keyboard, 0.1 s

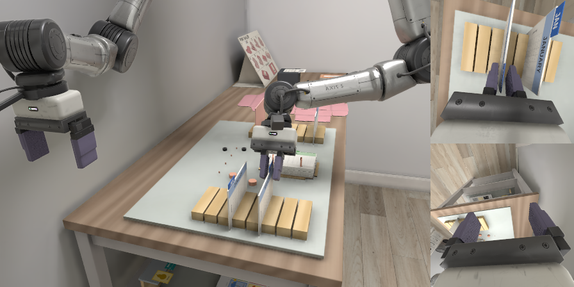R -269 219 492, 0 100 0, -94 0 34, 94. L 102 362 643, -20 82 -54, -94 0 35, 18. Base. Camera 1224, -2 40 92, 100 6 0

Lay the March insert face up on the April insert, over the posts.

L> x18
